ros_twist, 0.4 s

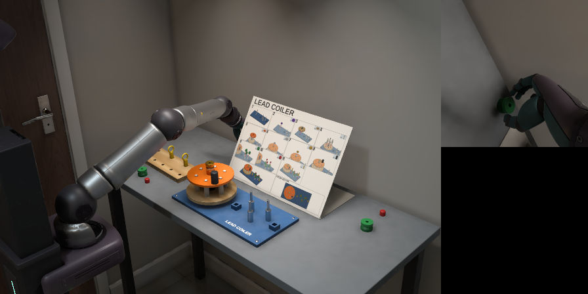R 824 78 837, 11 -29 -95, 94 35 0, 41, tips 15 18 124, 24 75 125, 6 74 125, -10 40 66, -21 39 59. Base. Camera -463 -1225 1733, 59 68 -44, 74 -68 -5

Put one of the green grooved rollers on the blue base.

twist: {linear: {x: 0.000, y: 0.000, z: -0.003}, angular: {x: 0.00, y: 0.00, z: 0.00}}
gripper: {position: 0.028}
thumb: {thumb_x: -0.001, thumb_y: 0.014, thumb_z: 0.000}
index: {index_x: 0.000, index_y: -0.019, index_z: 0.000}
middle: {middle_x: 0.000, middle_y: -0.020, middle_z: 0.000}
ring: {ring_x: 0.000, ring_y: 0.000, ring_z: 0.000}
little: {little_x: 0.000, little_y: 0.000, little_z: 0.000}
cmd_vel: {linear: {x: 0.000, y: 0.000}, angular: {z: 0.000}}
